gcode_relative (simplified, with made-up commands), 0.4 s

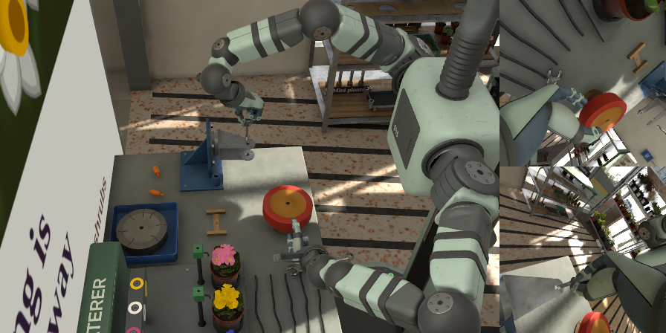R 473 -164 186, 1 -1 -100, -89 -46 -1, 2, tips 13 29 104, 13 50 105, 6 38 53, -8 36 47. L 374 116 88, 14 -99 3, 1 3 100, 48, tips 13 -9 104, 19 -70 106, 6 -70 105, -8 -34 55. Base. Camera 524 860 1082, -4 -69 -72, -100 4 2

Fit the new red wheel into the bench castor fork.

T1 G91 G1 X0.0 Y0.0 Z0.0 A0.0 B0.0 C0.0 S0.3
T2 G91 G1 X-4.3 Y0.4 Z-23.7 A0.0 B-0.5 C-1.0 S47.9
